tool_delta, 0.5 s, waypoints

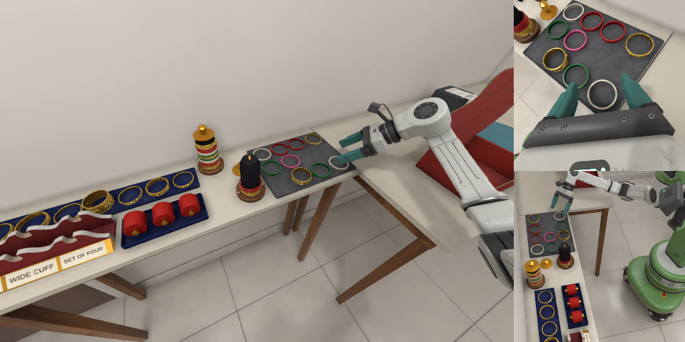R 288 408 491, -66 70 25, 36 0 93, 78. Base. Camera 1372, 0 72 70, 100 0 0

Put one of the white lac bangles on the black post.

R473499529500499500500 B500500500
